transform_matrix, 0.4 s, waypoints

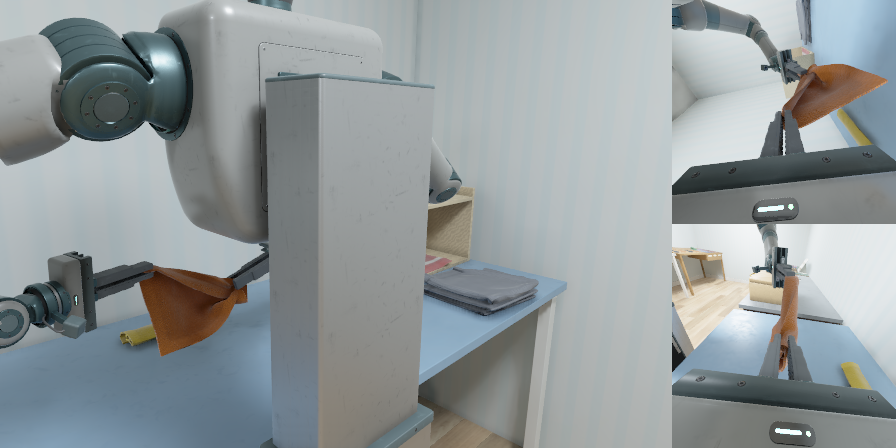R 339 -111 209, 1 95 -31, 100 0 1, 13. L 336 93 280, 28 -96 1, 6 1 -100, 5. Base. Camera -522 437 563, 69 -69 -22, -71 -71 1
right matrix: -0.005 1.000 0.007 0.339 0.309 -0.005 0.951 -0.111 0.951 0.007 -0.309 0.209; gripper: 0.013
left matrix: -0.957 0.063 0.285 0.336 -0.285 0.009 -0.959 0.093 -0.063 -0.998 0.009 0.280; gripper: 0.005
base: 0.000 0.000 0.000

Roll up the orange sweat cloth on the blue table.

right matrix: -0.004 1.000 0.006 0.339 0.313 -0.005 0.950 -0.112 0.950 0.006 -0.313 0.250; gripper: 0.009
left matrix: -0.956 0.068 0.286 0.337 -0.287 0.006 -0.958 0.094 -0.067 -0.998 0.014 0.323
